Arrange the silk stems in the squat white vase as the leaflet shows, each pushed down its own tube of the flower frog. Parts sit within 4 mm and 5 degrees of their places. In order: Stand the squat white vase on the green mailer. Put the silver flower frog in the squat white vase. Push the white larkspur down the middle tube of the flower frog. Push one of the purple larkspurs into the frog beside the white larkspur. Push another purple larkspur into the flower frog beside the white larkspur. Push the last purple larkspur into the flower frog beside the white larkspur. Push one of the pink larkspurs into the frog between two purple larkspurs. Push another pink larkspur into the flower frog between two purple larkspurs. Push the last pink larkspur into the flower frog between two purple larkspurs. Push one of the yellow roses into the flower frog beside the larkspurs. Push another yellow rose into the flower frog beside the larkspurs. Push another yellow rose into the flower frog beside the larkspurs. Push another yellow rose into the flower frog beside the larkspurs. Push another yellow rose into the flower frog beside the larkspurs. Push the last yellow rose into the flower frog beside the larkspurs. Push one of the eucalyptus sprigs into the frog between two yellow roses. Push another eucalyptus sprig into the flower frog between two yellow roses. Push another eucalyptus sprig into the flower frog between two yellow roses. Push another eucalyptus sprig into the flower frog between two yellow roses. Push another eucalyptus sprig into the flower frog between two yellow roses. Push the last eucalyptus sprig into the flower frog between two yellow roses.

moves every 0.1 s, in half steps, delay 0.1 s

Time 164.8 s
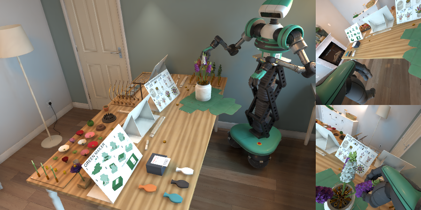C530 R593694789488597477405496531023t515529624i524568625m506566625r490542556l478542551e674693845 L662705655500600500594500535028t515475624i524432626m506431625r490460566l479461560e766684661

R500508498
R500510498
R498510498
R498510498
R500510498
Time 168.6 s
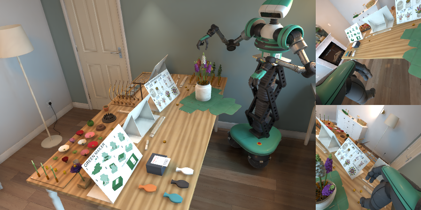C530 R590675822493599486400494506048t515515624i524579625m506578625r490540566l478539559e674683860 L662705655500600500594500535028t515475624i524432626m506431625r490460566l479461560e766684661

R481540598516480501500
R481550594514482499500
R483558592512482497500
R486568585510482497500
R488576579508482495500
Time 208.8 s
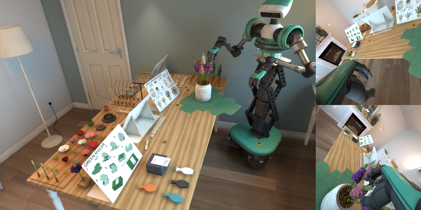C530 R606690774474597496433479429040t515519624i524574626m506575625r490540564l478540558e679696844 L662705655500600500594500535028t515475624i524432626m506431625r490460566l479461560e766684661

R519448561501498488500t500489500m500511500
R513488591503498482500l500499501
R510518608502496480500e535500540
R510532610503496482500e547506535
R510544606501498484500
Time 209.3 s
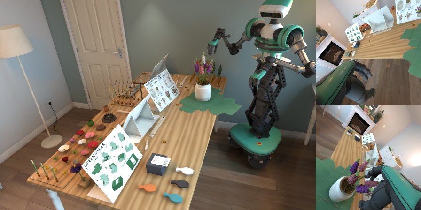C530 R611681795487599497432489427064t515508624i524586626m506587625r490540566l479539560e681693852 L662705655500600500594500535028t515475624i524432626m506431625r490460566l479461560e766684661

R512554601501498488500
R513562597501498490500
R515568591501500492500
R517572587502502494500
R518576583
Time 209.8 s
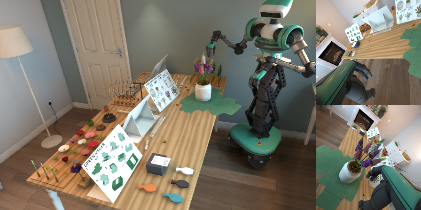C530 R614696821497600498432496426064t515507624i524586626m506587625r490540566l478539560e699696858 L662705655500600500594500535028t515475624i524432626m506431625r490460566l479461560e766684661

R520580579504502498500
R521584573504502498500e554510492
R519586561504502498500
R514588549504502498500
R509576533504502498500
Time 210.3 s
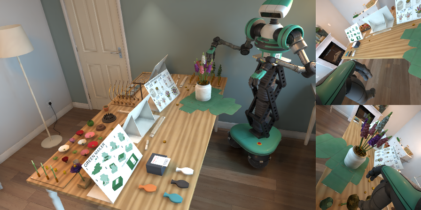C530 R618716840499600499431498427064t515507624i524586626m506587625r490540566l478539560e711698856 L662705655500600500594500535028t515475624i524432626m506431625r490460566l479461560e766684661

R505556516
R502532506
R502512502
R500502500500500498500
hold
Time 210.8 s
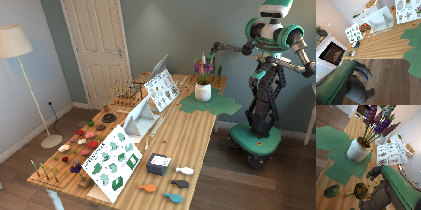C530 R620729845500600501431500428064t515507624i524586626m506587625r490540566l478539560e715699855 L662705655500600500594500535028t515475624i524432626m506431625r490460566l479461560e766684661

R500498500500500500500
R500510500
R500530500t500502500m500499500
R502540500t500506500i500496500m500495500
R502540500t500506500
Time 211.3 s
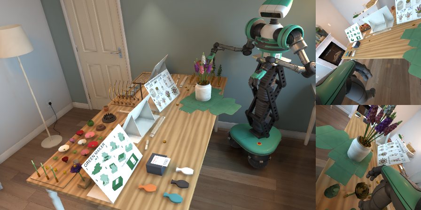C530 R619732845500600501431501428064t515508624i524586626m506586625r490540566l478539560e715699855 L662705655500600500594500535028t515475624i524432626m506431625r490460566l479461560e766684661

R500530500t500505500i500496500m500495500
Rt500504500i500495500m500495500
Rt500504500m500495500
Rt500504500i500495500m500495500
Rt500504500i500495500m500495500
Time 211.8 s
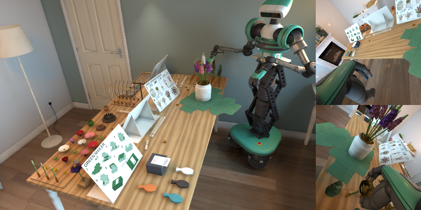C530 R620738845500600501431500428049t515515624i524579626m506578626r490540566l478539560e716700853 L662705655500600500594500535028t515475624i524432626m506431625r490460566l479461560e766684661

Rt500504500i500494500m500495500
Rt500499500i500494500m501499500
Rt500505499i499498499m500498499l500500499
Rt501513498i499496499m500495498r500500498l501500498
Rt501521496i499493498m500492497r500500497l501500497
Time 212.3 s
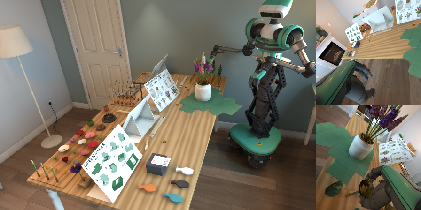C530 R620738845500600501431500428043t515516624i524574626m506574626r490540566l478539560e716700853 L662705655500600500594500535028t515475624i524432626m506431625r490460566l479461560e766684661

R500490500i499491498
R500474500i499490498m500490497r500500497l501500497
R500458500m500490498r500500497
R500446500l501501498
R500448500r500500497l500500498
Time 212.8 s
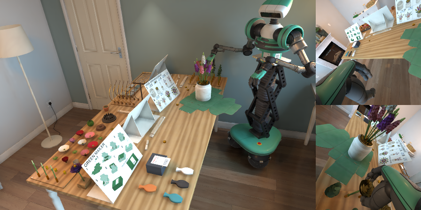C530 R620733845500600501431500428040t515519624i524574625m506573625r490540561l479539556e715699855 L662705655500600500594500535028t515475624i524432626m506431625r490460566l479461560e766684661

R500458500
R500474500t502519496r500501497l500500498
R500490500
Re498504494
Rr499501499l500501499
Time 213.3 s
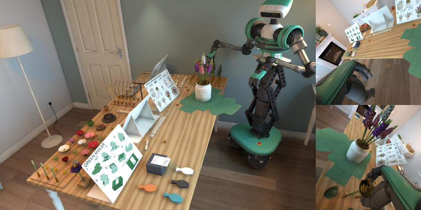C530 R620724845500600501431501428040t515519624i524574625m506573625r491541558l479539553e714698856 L662705655500600500594500535028t515475624i524432626m506431625r490460566l479461560e766684661

hold
R499488492502498502500
R499474482502494504500r500501499l500501499
R499464458502490506500
R497458430505486508500
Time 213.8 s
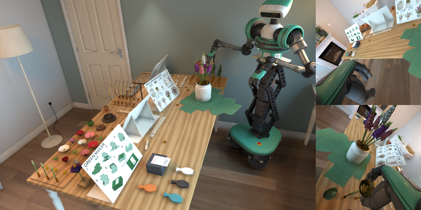C530 R619721842498600502433500426040t515519624i524574625m506573625r490542556l478541551e713698856 L662705655500600500594500535028t515475624i524432626m506431625r490460566l479461560e766684661

R495458410504482506500
R496462398504480506500
R498462396504480506500
R502460396506480504500
R504456397506478506500e445500488
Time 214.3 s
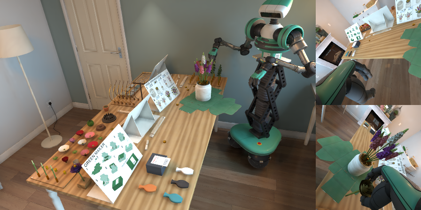C530 R619710816492600506447501415040t515519624i524574625m506573625r490542556l478541551e704698856 L662705655500600500594500535028t515475624i524432626m506431625r490460566l479461560e766684661

R509454399504478506500
R511452399505478508500
R510454397507480510500
R508458395507484516500e435496467
R506462395507488519500e441498456
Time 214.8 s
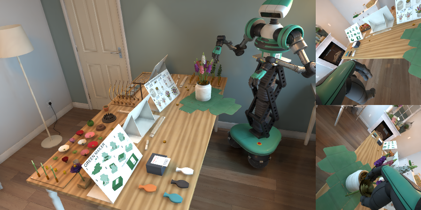C530 R622698789483598511464504407040t515519624i524574625m506573625r490542556l478541551e686697850 L662705655500600500594500535028t515475624i524432626m506431625r490460566l479461560e766684661

R504470395506490524500e448500452
R498480398506492526500e456500449
R493496412506494526500
R489510435506494524500
R485522463503494518500
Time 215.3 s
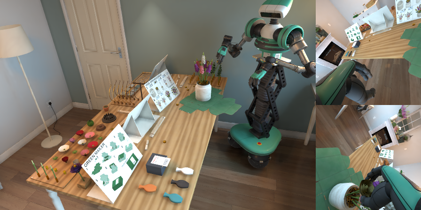C530 R621694763461591516470504405040t515519624i524574625m506573625r490542556l478541551e676696838 L662705655500600500594500535028t515475624i524432626m506431625r490460566l479461560e766684661

R485528487501496510500
R488528501500498504500
R490520505
R494512504
hold
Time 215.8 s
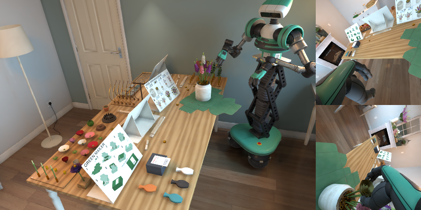C530 R618700760455588516473503404040t515519624i524574625m506573625r490542556l478541551e677697839 L662705655500600500594500535028t515475624i524432626m506431625r490460566l479461560e766684661

R498500500
hold
hold
R498502502
R496506502
R496508502
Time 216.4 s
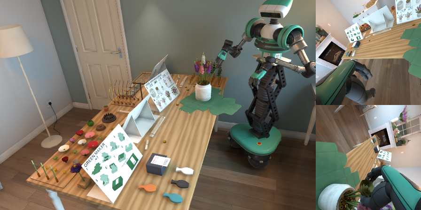C530 R617700760455588516473503404040t515519624i524574625m506573625r490542556l478541551e678697840 L662705655500600500594500535028t515475624i524432626m506431625r490460566l479461560e766684661

R494508502
R494508502
R496508502
R498506502
R498506502
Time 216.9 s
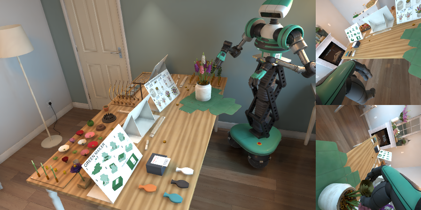C530 R616702761455588516473503404040t515519624i524574625m506573625r490542556l478541551e678697841 L662705655500600500594500535028t515475624i524432626m506431625r490460566l479461560e766684661

R496506502
R496508502
R496508502
R496508502
R496508502
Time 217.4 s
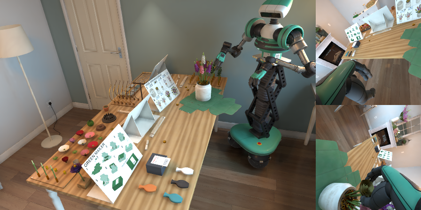C530 R615704761455588516473503404040t515519624i524574625m506573625r490542556l478541551e679697841 L662705655500600500594500535028t515475624i524432626m506431625r490460566l479461560e766684661

R496510502
R494510502
R494508502
R496508502
R496510502
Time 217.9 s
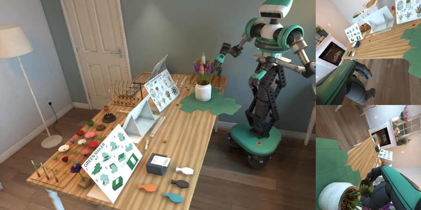C530 R614707762455588516473503404040t515519624i524574625m506573625r490542556l478541551e680697842 L662705655500600500594500535028t515475624i524432626m506431625r490460566l479461560e766684661

R496510500
R496508500
R496508502
R496510502
hold
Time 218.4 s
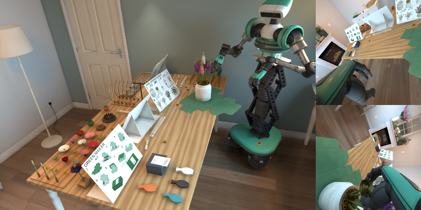C530 R612710762455588516473503404040t515519624i524574625m506573625r490542556l478541551e681697843 L662705655500600500594500535028t515475624i524432626m506431625r490460566l479461560e766684661

R500498500
R500496500
hold
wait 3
R500500500t500514497i499493499m500493498
Rt500505499i500497499m500497499
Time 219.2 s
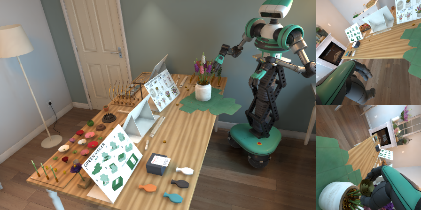C530 R612710762455588516473503404038t515520624i524574625m506573625r490542556l478541551e681697843 L662705655500600500594500535028t515475624i524432626m506431625r490460566l479461560e766684661

R500502500t500499500i500501500m500501500
Rt500499500
Rt500499500i500502500m500502500
Rt500498500i500502500m500502500
Rt500495500i500505500m500506500r500500501l500500501
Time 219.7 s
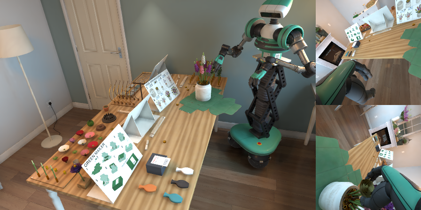C530 R612710762455588516473503404043t515517624i524576625m506575625r490542556l478541551e681697843 L662705655500600500594500535028t515475624i524432626m506431625r490460566l479461560e766684661

Rt500494500i500506500m500507500r500500503l500500503
Rm500506500r500499503l500499503
Rr500498507l501498505
hold
R506488498r500500504l500500503
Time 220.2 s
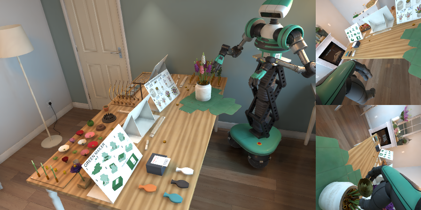C530 R612710762455588516473503404056t515512624i524582625m506582625r490540562l478540556e681697843 L662705655500600500594500535028t515475624i524432626m506431625r490460566l479461560e766684661

R514470495r500500502l500500502
R519456493r500500502
R523450490
R524454502498504494500l501500501
R526462524495508488500
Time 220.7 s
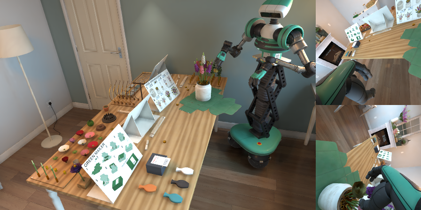C530 R617701761455588515472503404056t515511624i524582625m506582625r490540566l478539559e678697841 L662705655500600500594500535028t515475624i524432626m506431625r490460566l479461560e766684661

R526476556493512481500t500496500i500504500m500504500
R525490588490512475500
R516502607490514473500e548498553
R504514612492516475500e554498546
R492524609494520476500e553498538
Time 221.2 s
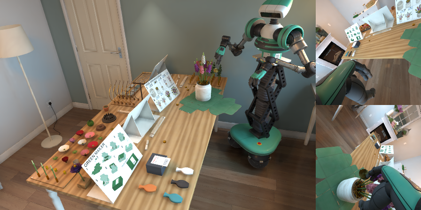C530 R623697781475596512462502408063t515508624i524586625m506586625r490540566l479539559e685696849 L662705655500600500594500535028t515475624i524432626m506431625r490460566l479461560e766684661

R478532604495522480500e548498530
R467540601495524486500e542500521
R461544597495528490500
R457544595496530494500
R457542595496528496500
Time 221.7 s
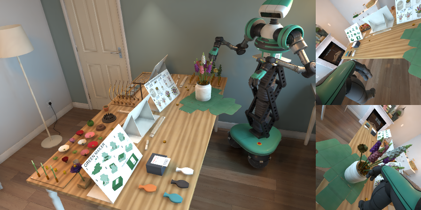C530 R616707808491599510443503418064t515508624i524586625m506586625r490540566l479539559e697696857 L662706655500600500594500535028t515475624i524432626m506431625r490460566l479461560e766685661

R461540597496528498500
R465540599496528498500
R467538601494528498500
R471536600494528498500
R477538596494528498500
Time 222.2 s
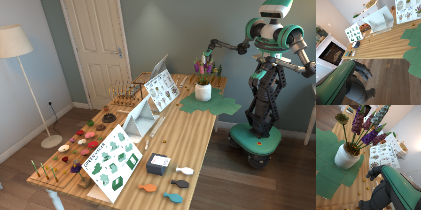C530 R604718837496600505422500438064t515508624i524586625m506586625r490540566l479539559e702696858 L662705655500600500594500535028t515475624i524432626m506431625r490460566l479461560e766684661

R483544590494526496500e502504494
R487544567496522496500
R493540537498518496500
R497528514500510496500
hold
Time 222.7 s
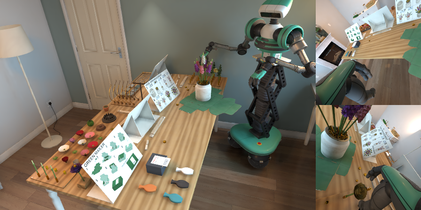C530 R601729852500600501412501453064t515508624i524586625m506586625r490540566l479539559e702697857 L662705655500600500594500535028t515475624i524432626m506431625r490460566l479461560e766684661

R500500500
hold
hold
R500512500
R500532500t500502500i500498500m500499500
R500542500t500507500i500494500m500495500
